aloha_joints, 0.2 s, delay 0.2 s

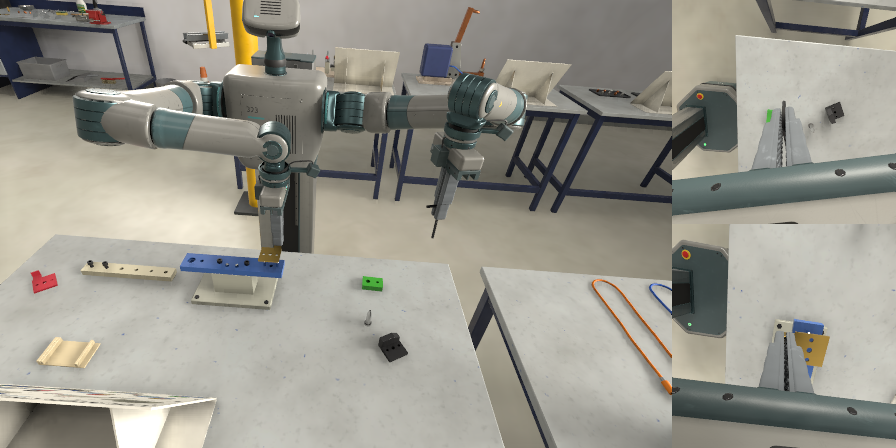R joints 103 7 -94 105 -78 84 6, 485 78 152, 0 0 -100, 100 2 0, 2. L joints 122 69 -99 108 107 -106 -36, 498 451 278, 0 0 -100, 97 24 0, 5. Torso joints 679. Base. Camera 1182 224 724, -81 0 -59, -5 100 6
[2.132, 1.213, -1.733, 1.878, 1.869, -1.850, -0.637, 0.04, 1.803, 0.128, -1.648, 1.835, -1.361, 1.463, 0.101, 0.02, 0.679, 0.000, 0.000, 0.000]

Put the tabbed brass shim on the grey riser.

[2.132, 1.212, -1.733, 1.878, 1.869, -1.850, -0.637, 0.00, 1.777, 0.128, -1.667, 1.846, -1.395, 1.440, 0.120, 0.00, 0.679, 0.000, 0.000, 0.000]
